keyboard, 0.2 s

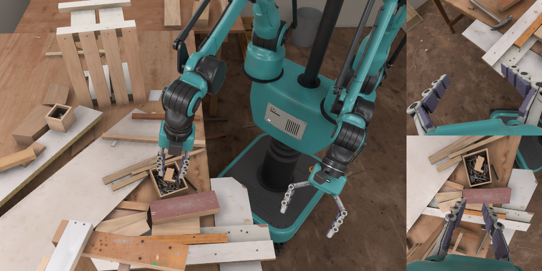R -66 744 535, -13 99 -3, 99 13 -4, 41. L 293 822 421, -35 75 -56, -85 0 53, 116. Camera 943, 2 75 66, 100 -3 0

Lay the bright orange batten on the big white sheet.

R> d3 f19 s22 i6 q17 j7
